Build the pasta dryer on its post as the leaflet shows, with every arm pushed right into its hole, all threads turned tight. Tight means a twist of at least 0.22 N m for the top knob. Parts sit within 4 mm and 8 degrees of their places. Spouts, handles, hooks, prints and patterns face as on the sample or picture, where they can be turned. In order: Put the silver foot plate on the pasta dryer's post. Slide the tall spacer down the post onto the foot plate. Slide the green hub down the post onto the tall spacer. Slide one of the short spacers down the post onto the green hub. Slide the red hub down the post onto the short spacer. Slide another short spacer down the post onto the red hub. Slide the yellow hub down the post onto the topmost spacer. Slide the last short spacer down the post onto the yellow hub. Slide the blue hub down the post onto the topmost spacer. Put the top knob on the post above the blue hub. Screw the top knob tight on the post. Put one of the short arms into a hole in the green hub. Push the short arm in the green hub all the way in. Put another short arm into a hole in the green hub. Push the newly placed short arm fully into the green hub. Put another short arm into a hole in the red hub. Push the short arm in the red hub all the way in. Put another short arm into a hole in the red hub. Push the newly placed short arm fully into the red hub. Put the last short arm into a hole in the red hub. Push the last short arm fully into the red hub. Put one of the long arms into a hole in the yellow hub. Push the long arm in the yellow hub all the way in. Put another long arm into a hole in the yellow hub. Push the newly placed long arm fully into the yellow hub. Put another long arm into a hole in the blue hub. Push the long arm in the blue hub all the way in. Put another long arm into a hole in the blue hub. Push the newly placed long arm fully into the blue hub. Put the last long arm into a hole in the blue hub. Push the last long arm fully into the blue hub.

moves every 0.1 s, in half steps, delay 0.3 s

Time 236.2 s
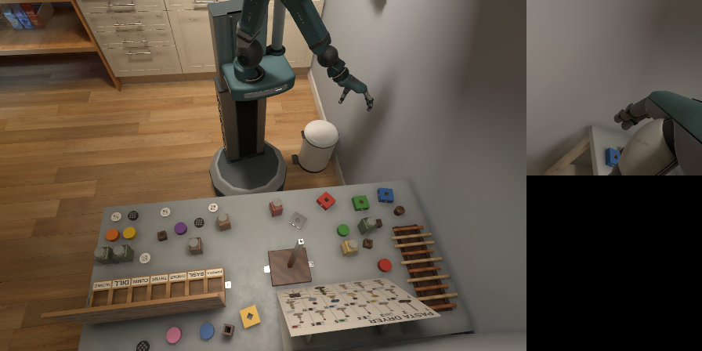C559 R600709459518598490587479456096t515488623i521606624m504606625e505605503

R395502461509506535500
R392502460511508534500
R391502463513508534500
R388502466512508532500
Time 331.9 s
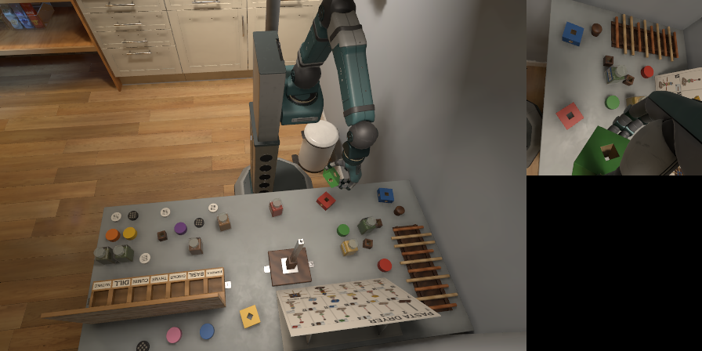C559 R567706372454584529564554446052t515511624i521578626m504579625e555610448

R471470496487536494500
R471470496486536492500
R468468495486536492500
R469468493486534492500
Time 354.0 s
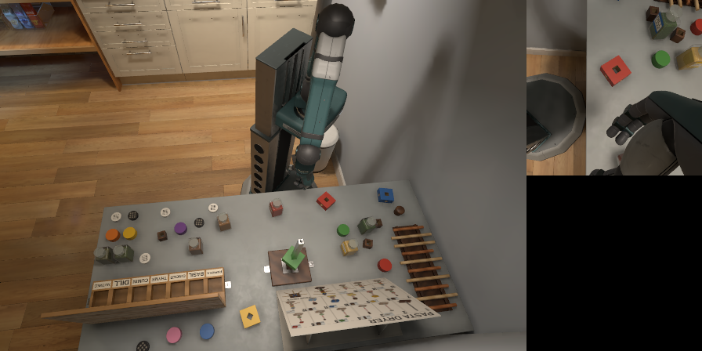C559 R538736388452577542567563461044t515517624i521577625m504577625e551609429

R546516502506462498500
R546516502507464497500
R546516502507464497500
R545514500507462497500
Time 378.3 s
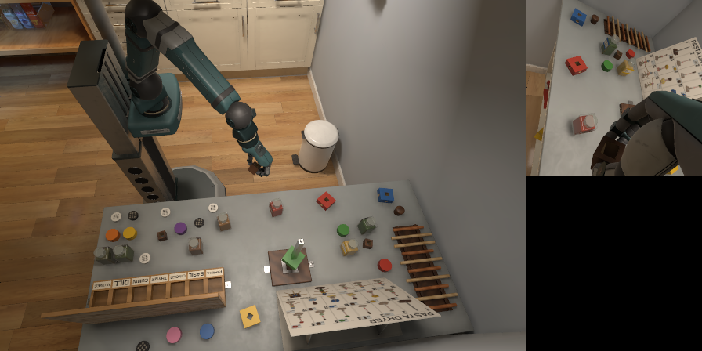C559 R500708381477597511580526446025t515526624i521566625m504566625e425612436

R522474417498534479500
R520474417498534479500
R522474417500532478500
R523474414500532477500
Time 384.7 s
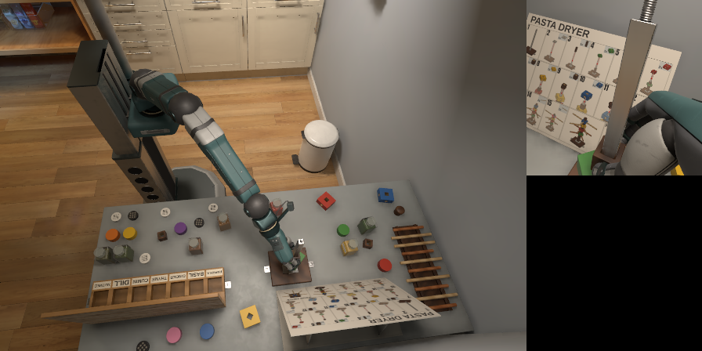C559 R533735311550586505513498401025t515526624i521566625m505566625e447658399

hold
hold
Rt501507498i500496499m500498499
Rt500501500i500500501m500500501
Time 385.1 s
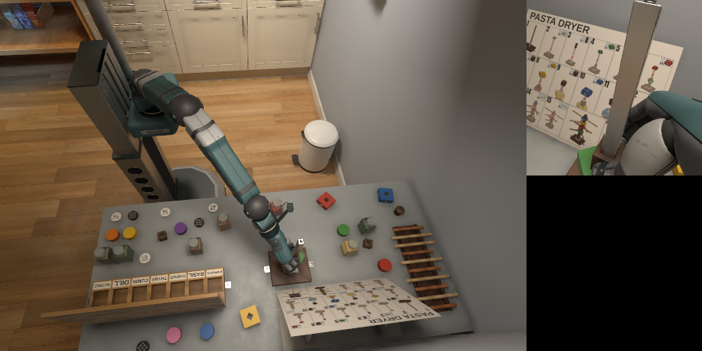C559 R533737311550587505513498401025t515526624i521566625m505566625e448659398

Rt500498500i500502500m500502500
Rt500496500i500504500m500504500
Rt500492500i500509499m500510499
hold
R500500500t500496500m500506500
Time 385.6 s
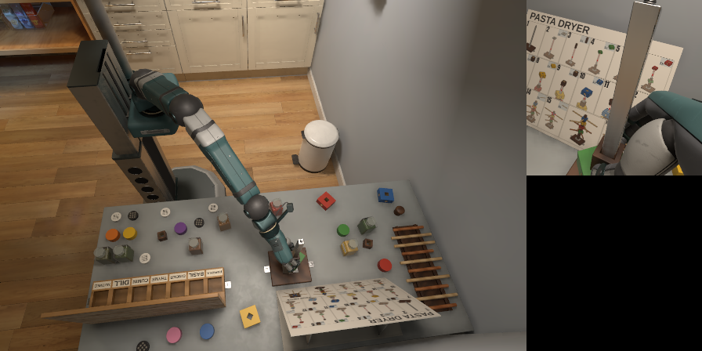C559 R533737311550587505513498401029t515524624i521567626m505567626e448659398

Ri500502500
R496492500
R487474499t500501500
R473460497500502500500
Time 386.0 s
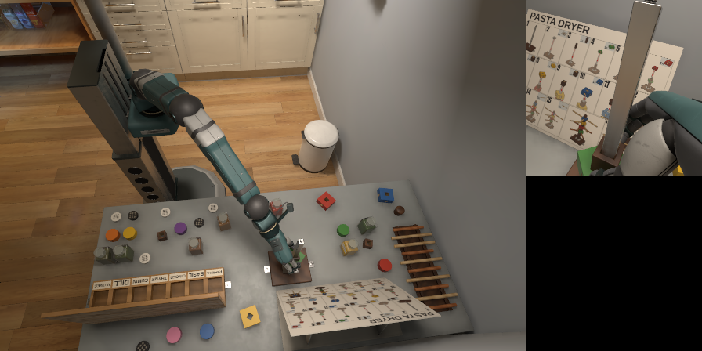C559 R533737311550587505513498401044t515517624i521576625m505576625e448659398

R458456497500504500500
R450462504500504500500
R449474518497504499500
R453494540496500500500
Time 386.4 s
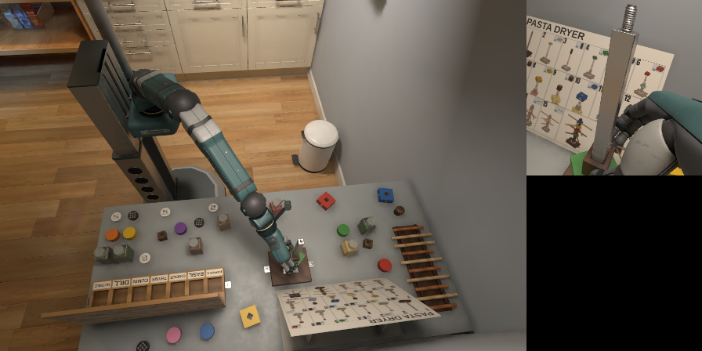C559 R530732310550587504512498401043t515518624i521576625m505576625e446655399

R461518564491494499500
R471536586489490500500
R482546597487486501500
R503548597490484502500
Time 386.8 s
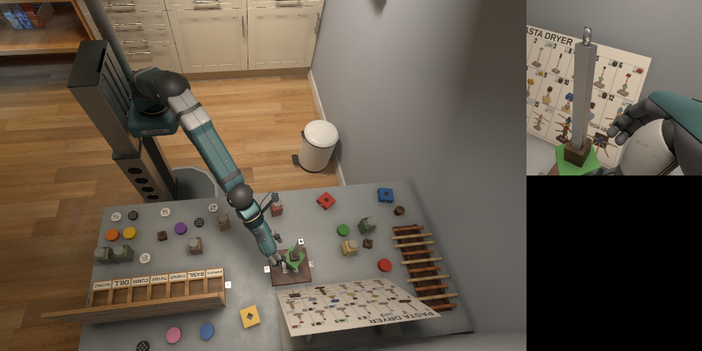C559 R520728315551586501510495401043t515518624i521576625m505576625e440643402

R527548592493480505500
R550544586497478508500
R566542577499478509500
R577538571501478508500
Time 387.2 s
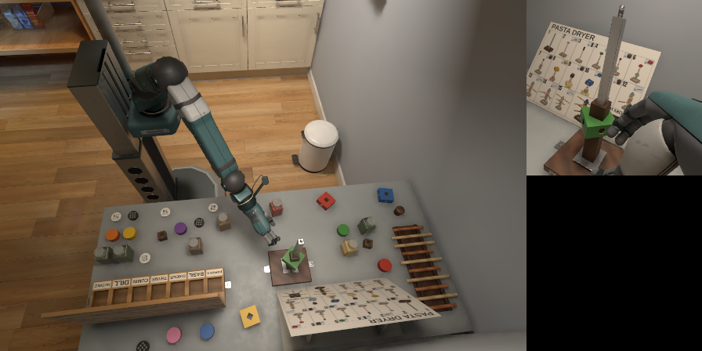C559 R517737334551586499520487403043t515518624i521576625m505576625e439636409

R583536566502478510500
R585534566502478510500
R585534566502478510500
R585536566499478509500
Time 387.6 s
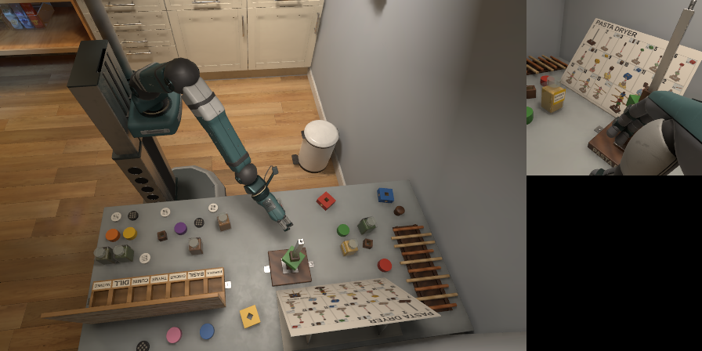C559 R530745350545589505536487408043t515518624i521576625m505576625e447639412

R586536563499478509500
R581534561499480509500
R575530557501482508500
R562524549500486506500
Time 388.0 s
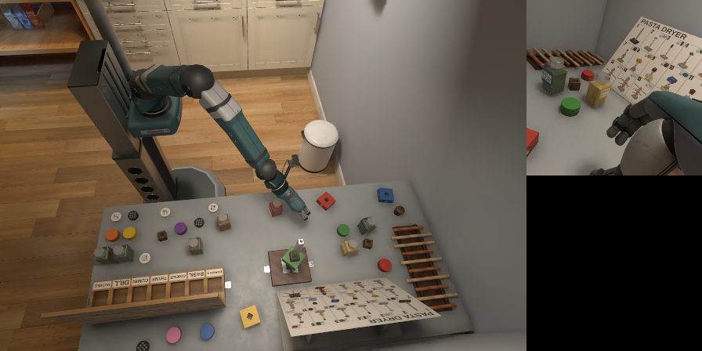C559 R547753363537592512551491415043t515518624i521576625m505576625e456647416

R547518538500488504500
R528512523
R512506510
R503500503500500500500
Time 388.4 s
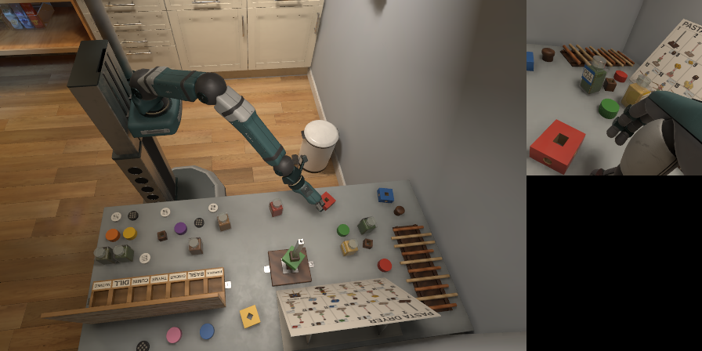C559 R561759374529594516561495421043t515518624i521576625m505576625e464657419

hold
hold
R515506505500498500500t500488500i500512500m499512500
R530512510t500484500i500515500m499515500
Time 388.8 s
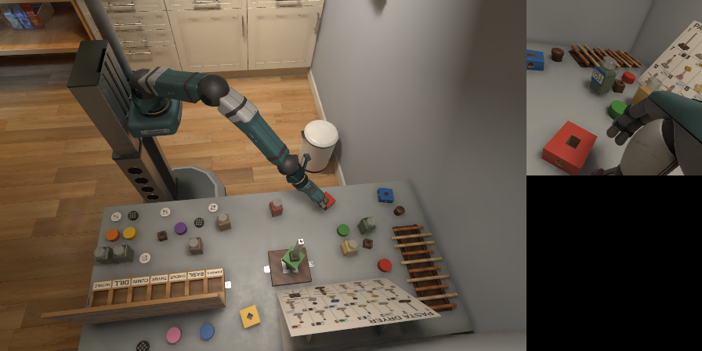C559 R564760376528594517563495423043t515518624i521576625m505576625e466660421

R546520514501498497500i500513500
R551522515501498497500m500506500
R544526515501496497500
R532526511
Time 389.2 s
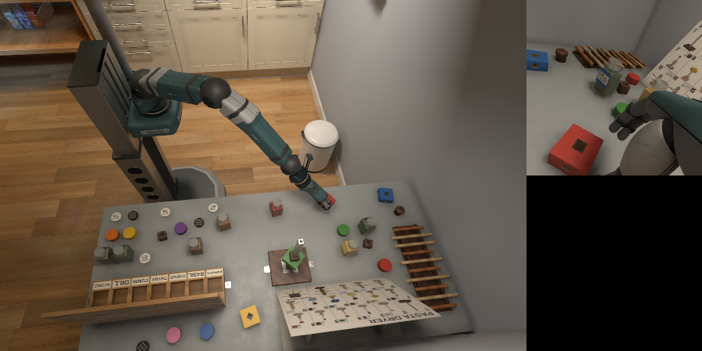C559 R568761377528594518564495423066t515507625i521588625m504588625e468663421

R519528505
R510528503
R503530501
R500528500
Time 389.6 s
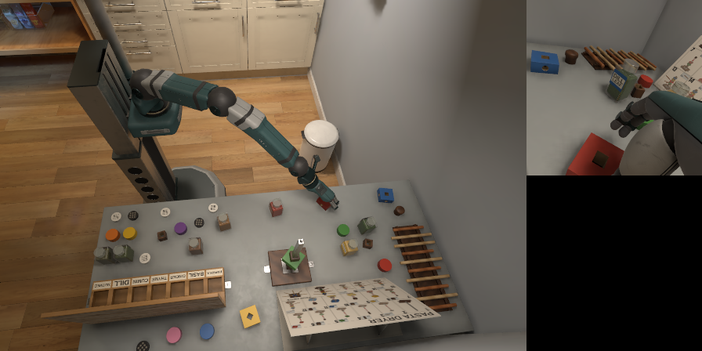C559 R576767380529594519565495425074t515502624i521591625m504591625e471673422

R500516500
hold
hold
hold
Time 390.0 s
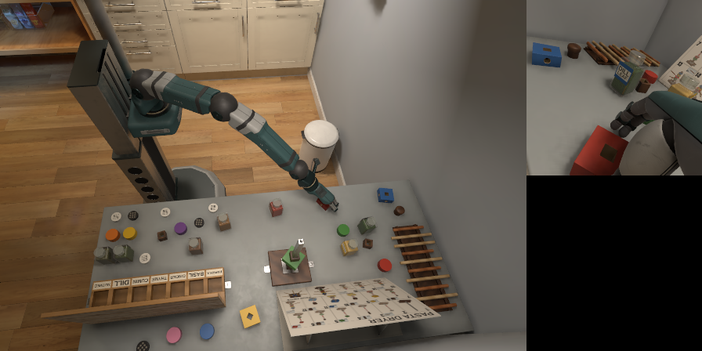C559 R577773380529594519565495425074t515502624i521591625m504591625e472679422

Rt500505500i500494500m500495500
hold
Rt500505500i500494500m500495500
Rt500505500i500494500m500495500
Rt500505500i500495500m500495500
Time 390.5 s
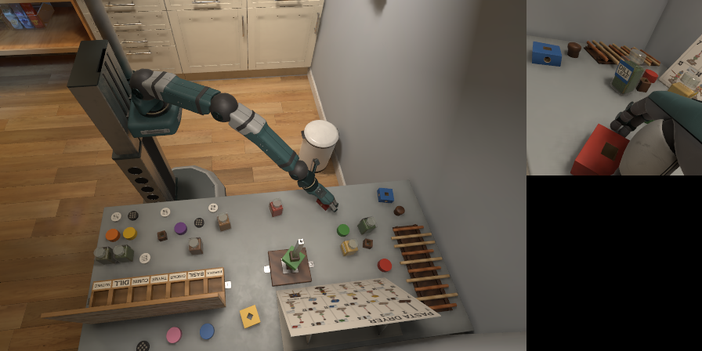C559 R577773380529594519565495425070t515504624i521588625m504589625e472680422

Rt500505500i500495500m500495500
Rt500504500i500495500m500495500
Rt500499500i500500501m500495500
Rt500499500i500501500m500495500
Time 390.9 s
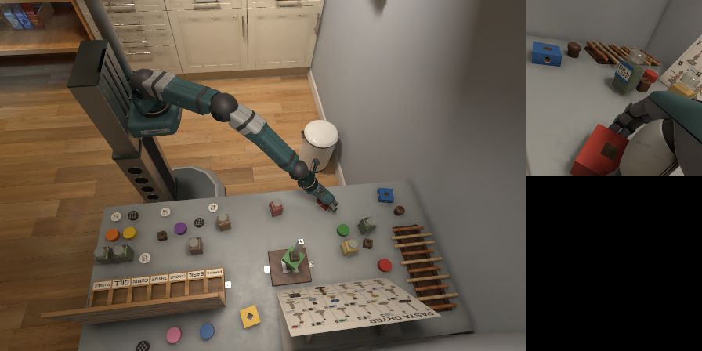C559 R577773380529594519565495425057t515510624i521581625m504583626e472680422

Rt500504500i500498500m500500499
Rt500506500
Ri500497500
R500500500501502497500m500499500
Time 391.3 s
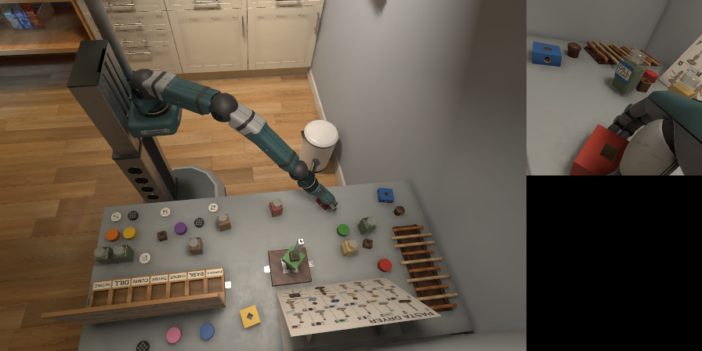C559 R577773380529594519565495425055t515510624i521580626m504580625e472680422

R499500498504506494500m500498500
R497500499508512488500
R496500500511518485500
R496502500512518482500
R495502498511516483500
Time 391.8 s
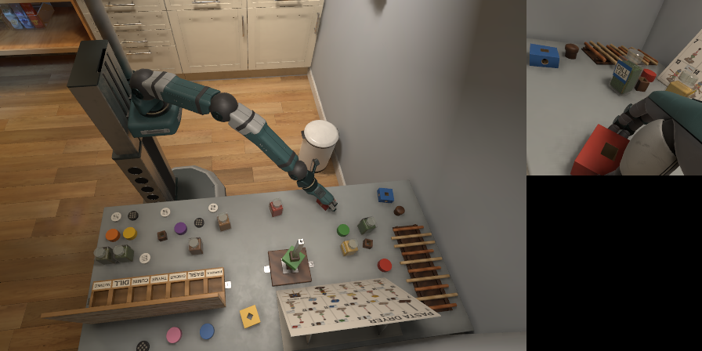C559 R577773380532593520563494423054t515511624i521580626m504580625e472680422

R495502498511516483500
R496502500511516483500
R497502499511514483500
R497502499509512484500
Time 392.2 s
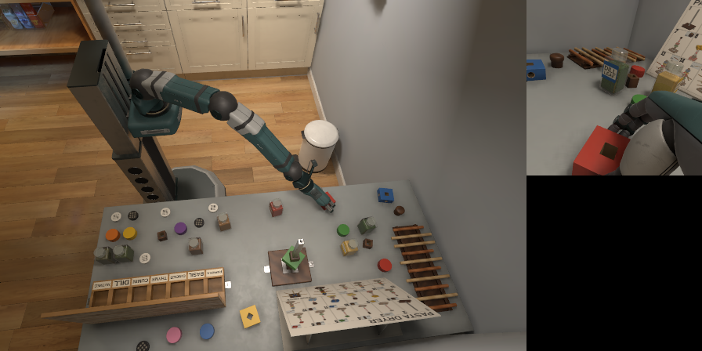C559 R576773380546586522552494415054t515511624i521580626m504580625e472678422

R497504499508512482500
R496504501508512482500
R496504501507512480500
R496504500508510482500
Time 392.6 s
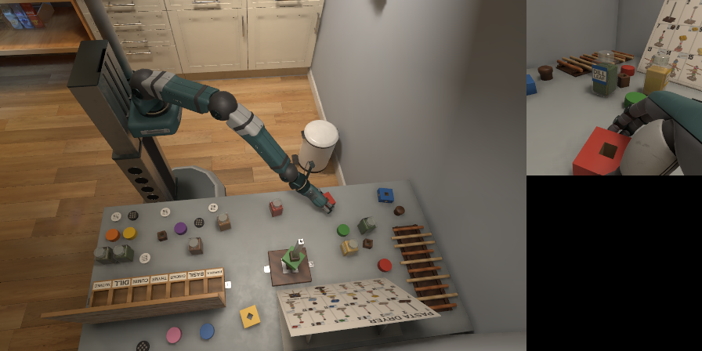C559 R576773379558578523543494410054t515511624i521580626m504580625e472677421

R496504500507510480500
R496504501508510477500
R496506501508508477500
R498504501506506483500
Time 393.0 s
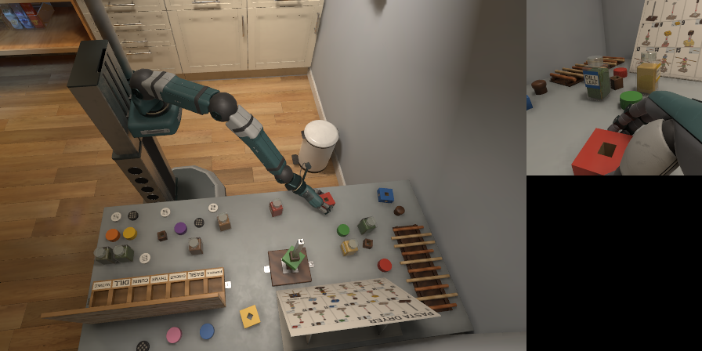C559 R576773379570568522535494407054t515511624i521580626m504580625e472679421

R497502499504504488500
hold
R500500500
hold
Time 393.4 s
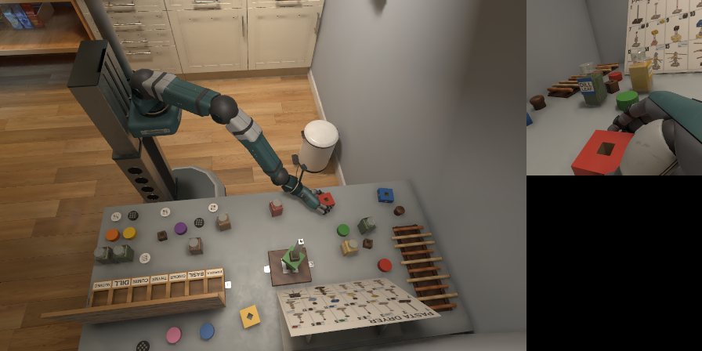C559 R576774380579557521529494405054t515511624i521580626m504580625e472682421

hold
Rt501507499i500494499m500498500
Rt501512499i500491499m500497500
Rt501513499m500496500
Rt501514499i499490499m500495500
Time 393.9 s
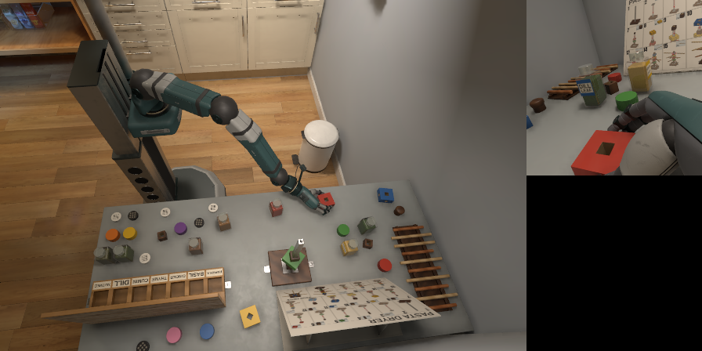C559 R576774379581555521529494404053t515511624i521580626m504580625e472682421

hold
Rm500495499
Rt501510499i500492499m500497499
Rt500504500i500497500m500499500
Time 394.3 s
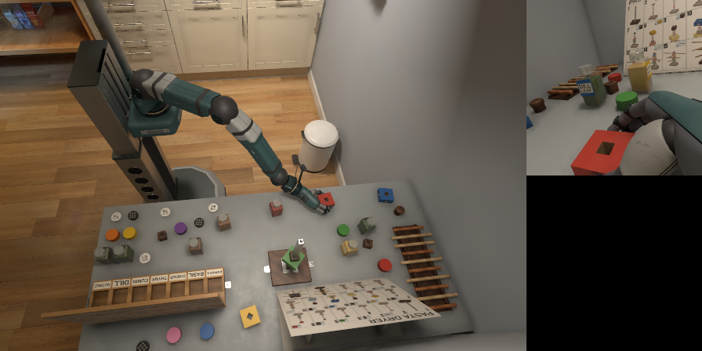C559 R576774379581555521529494404051t515513624i521579625m504579625e472682421

Rt500499500i500501500m500501500
Rt500497500i500504500m500504500
Rt500495500i500505500m500506500
Rt500487500i500514500m500515500
Rt500490500i500511500m500512500
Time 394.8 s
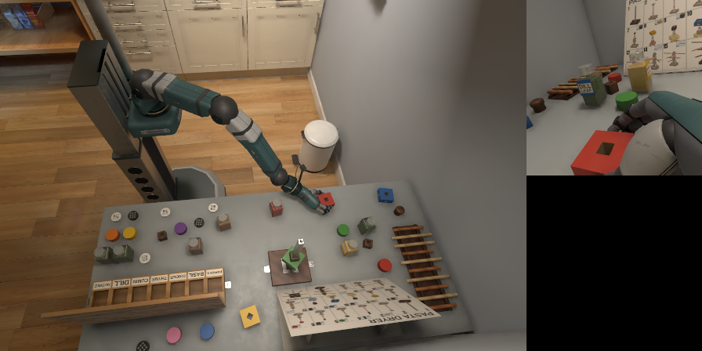C559 R576774379581555521529494404053t515512624i521580626m504579626e472682421

Rt500494500
R500496500
R500480500
R500464500497498503500
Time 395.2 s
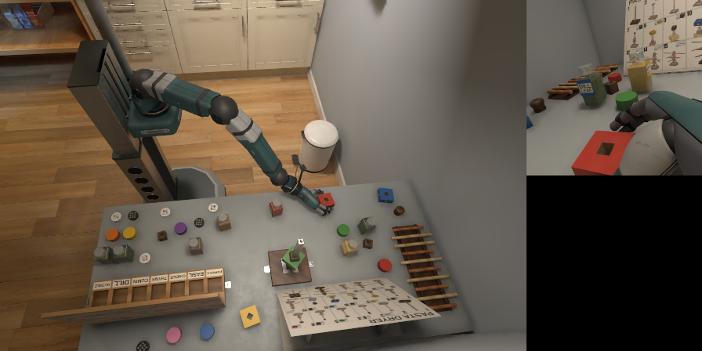C559 R576774379581555521529494404076t515501625i521592626m504592626e472682421

R500464500490494508500
R503474501481490512500
R503488503474486516500
R503494503472484517500
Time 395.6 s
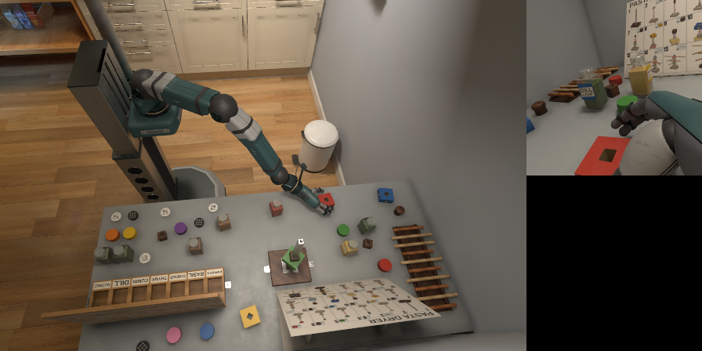C559 R576770379580556521529494405078t515500624i521593626m504594626e472679421

R503494503472484517500
R503494503470482518500
R503496503471482520500
R503496503471482520500
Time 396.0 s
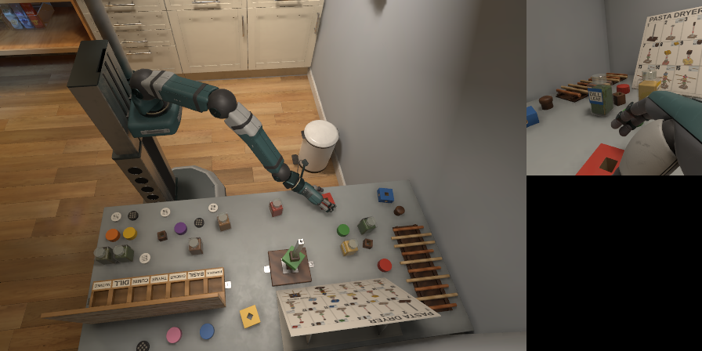C559 R576767380572567518539482410078t515500625i521593626m504594626e471675422

R503496503471482520500
R501496504470480518500
R502498506470480518500
R504498505472480517500
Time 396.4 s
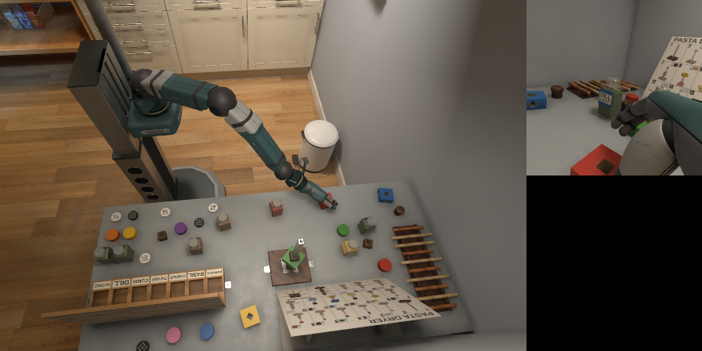C559 R576767380560579511553471420078t515500625i521593626m504594626e471673422

R504496505472480517500
R503496503472480517500
R501498504472480517500
R502498506472480517500
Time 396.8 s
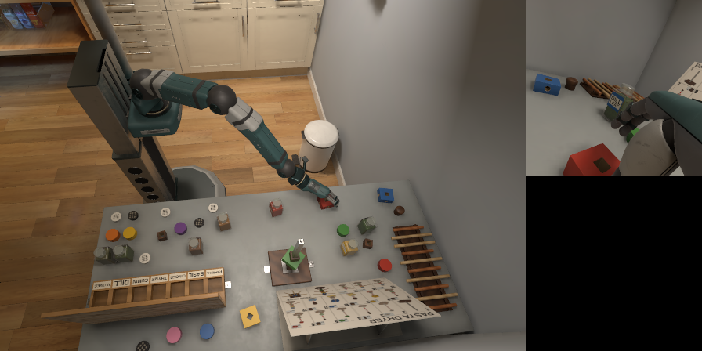C559 R576767380549587501567463436078t515500625i521593626m504594626e471672423

R502498506472478517500
R503498503470478518500
R503500503472478517500
R501500504472478517500
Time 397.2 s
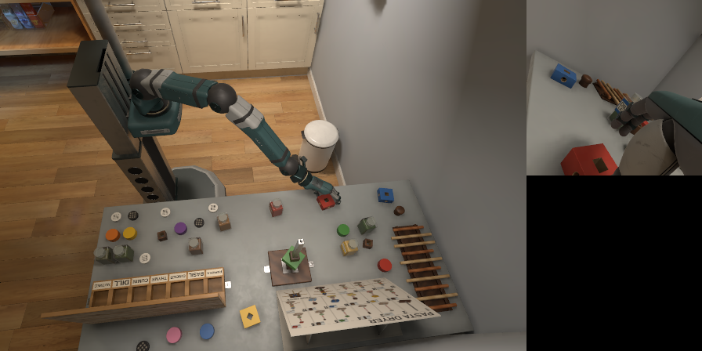C559 R576766380538592489580461454079t515500625i521593626m504594626e471671424

R502500506472478517500
R502498506472478517500
R502498506473478515500
R501500504473478515500
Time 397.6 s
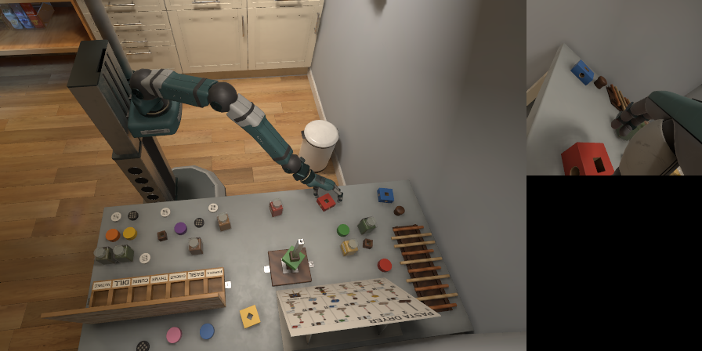C559 R576766381530592475590464475079t515500625i521593626m504594626e472671425

R501500504472478515500
R501500504472476517500
R500500504472478517500
R500500504473478515500
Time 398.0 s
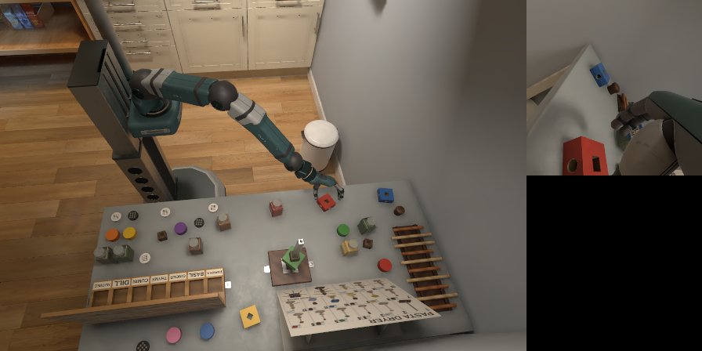C559 R577766381524589462596472496079t515500625i521593626m504594626e472670426

R499500503479482512500
R499500503483484511500
R501500502484486508500
R501500502486488508500
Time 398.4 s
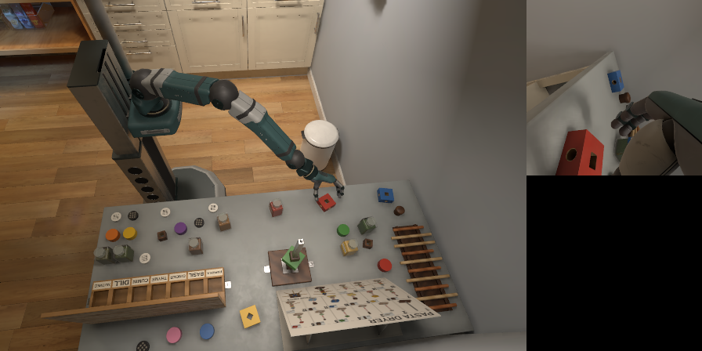C559 R577765381522583448597484516079t515500625i521593626m504594626e473670427

R501500502491492505500
hold
R500500500
hold
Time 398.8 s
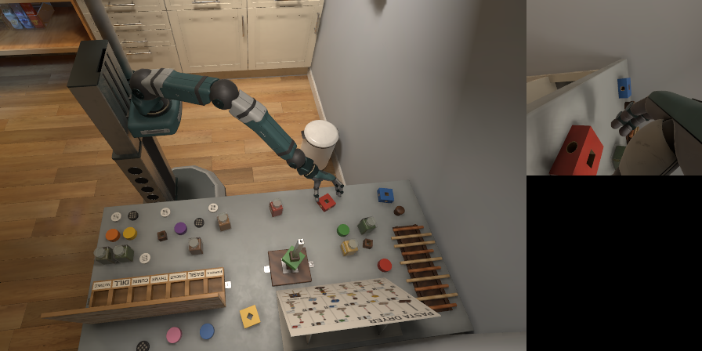C559 R577765381522578441596493528079t515500625i521593626m504594626e473670428

R500500500499500498500i500501500
R498502501495498498500t500504500i500498500m500499500
R497502499490494495500t500502500m500498500
R497504497483492494500t500504500
R499504496477490490500t500499500i500501500m501500500
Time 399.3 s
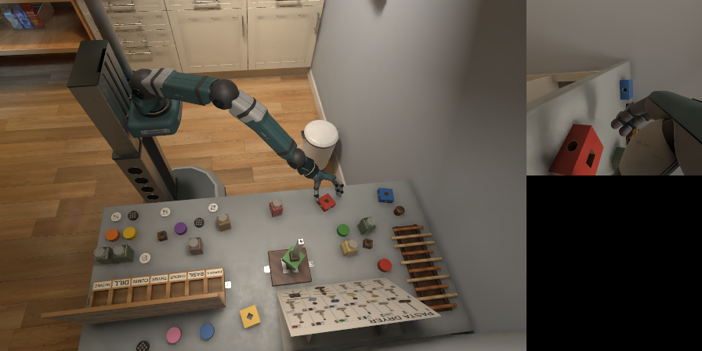C559 R577765381523577440596495529079t515500625i521594626m504594626e473670428

R497506497474488489500t500505500i500497500m500499500
R497508497472488489500t500499500i500499500
R497512497473490491500
R499516496477492492500
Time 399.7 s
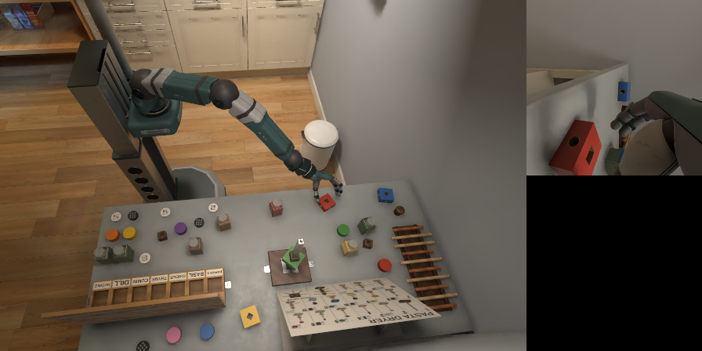C559 R576766381528570435594494534074t515503625i521592626m504592626e473671428

R499522496484496493500
R499530498492498497500
R500530500
R500528500
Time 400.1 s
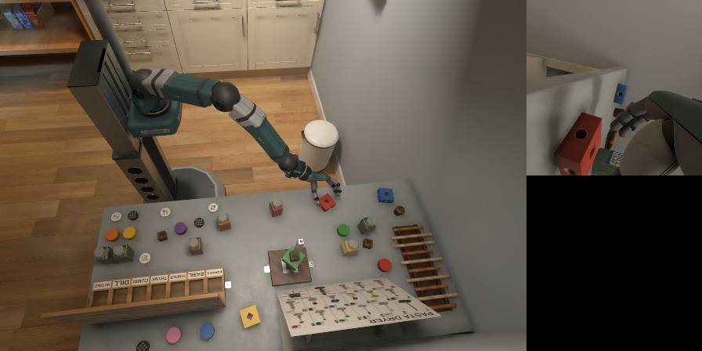C559 R576767380539553425590494543073t515503625i521591626m504591626e474674428

R498518501
hold
hold
Rt500504500i500496500m500495500
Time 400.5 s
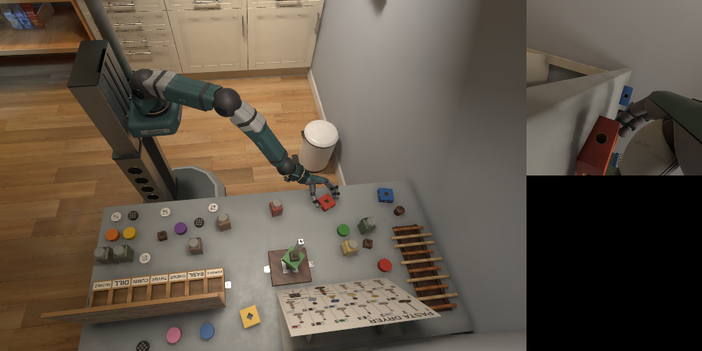C559 R576773379540550424590495544074t515502625i521591626m504591626e475680427

hold
Rt500504500i500496500m500495500
Rt500504500i500496500m500495500
Rt500504500i500496500m500495500
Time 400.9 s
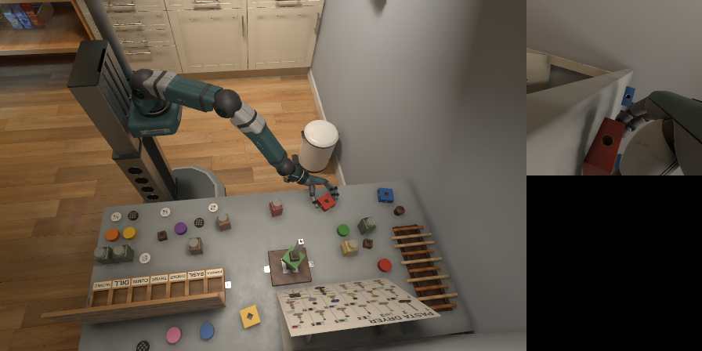C559 R576774380540550424590495544070t515504625i521589626m504589626e475681427

Rt500504500i500496500m500495500
Rt500504500i500496500m500495500
Rt500504500i500495500m500495500
Rt500499500i500495500m500500499
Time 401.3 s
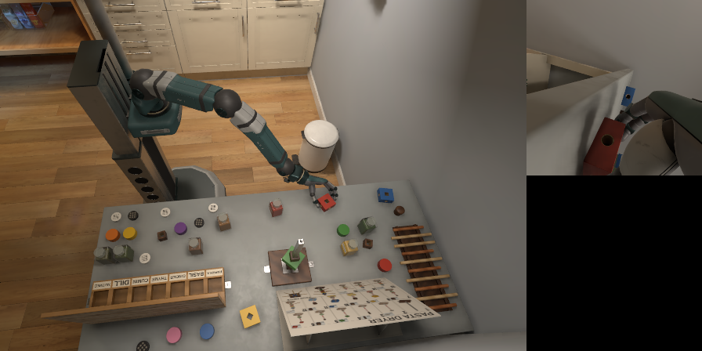C559 R576774380540550424590495544060t515509625i521584626m504583626e475681427

Ri500495500
Rt500500499i501500500m500499500
Rt500506500i500499500m500497500
hold
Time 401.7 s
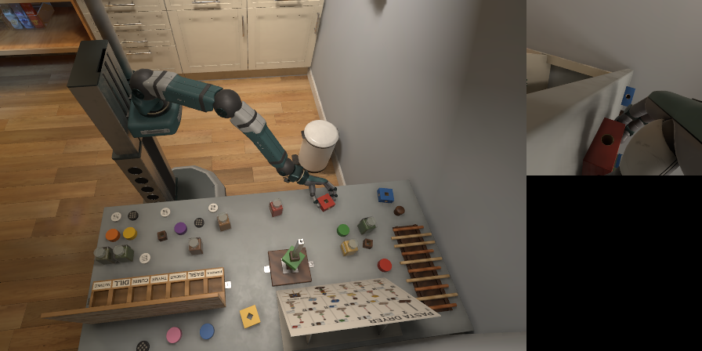C559 R576774380540550424590495544055t515510625i521579626m504581625e475681427

R502498499505502502500i500497499
R502498499513504506500t500504500i500496500m500497500
R504496499521508509500
R501496497523510510500i500497500
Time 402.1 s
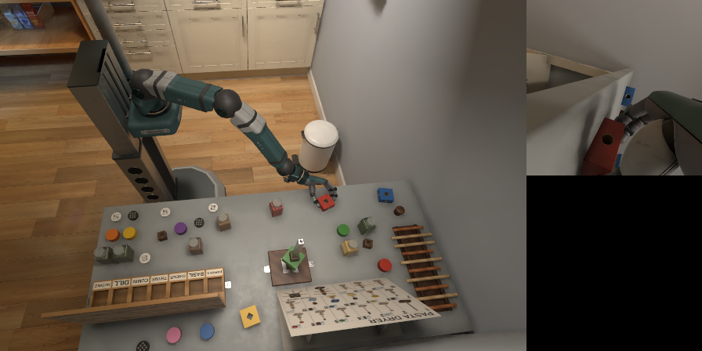C559 R576774380540550424590495544053t515511624i521579626m504580625e475681427

R501496497523510510500
R502496499521510509500
R504496499520510507500
R504496499522512507500
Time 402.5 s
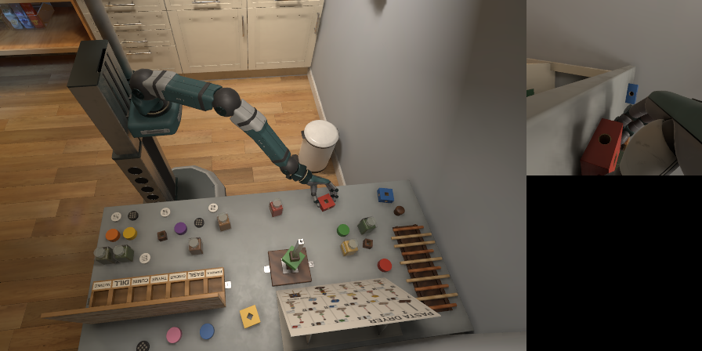C559 R576774379533563430592494538053t515511624i521578626m504579626e474679427

R503498497522512507500
R503496497520512507500
R501498497519514505500
R501498497521514505500
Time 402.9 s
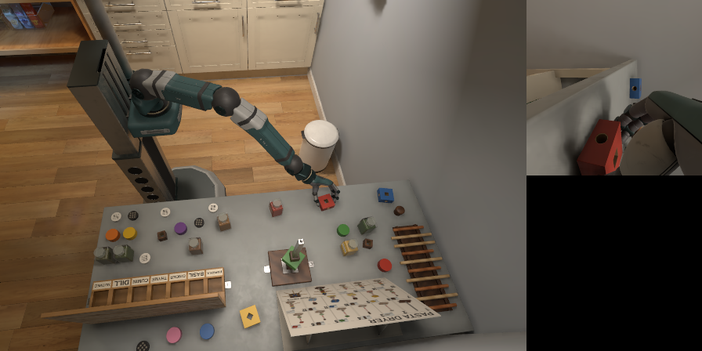C559 R577774379524575438595494530053t515510624i521578626m504579626e474678427

R501498497521516505500
R503498497520516503500
R503498497524520501500
R503498497527524503500
